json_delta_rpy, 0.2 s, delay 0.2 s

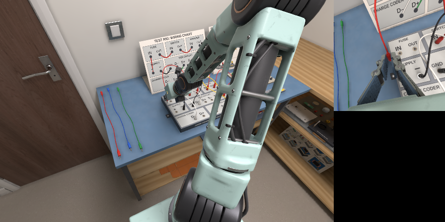R 545 -150 101, 59 3 -80, -3 -100 -6, 11. Base. Camera -9 103 683, 61 -27 -75, -41 -91 0

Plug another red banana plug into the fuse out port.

{"arm": {"position": {"x": 4.4, "y": -19.3, "z": -2.4}, "rotation": {"roll": -1.6, "pitch": -4.9, "yaw": 0.3}, "grip": 0.04}}
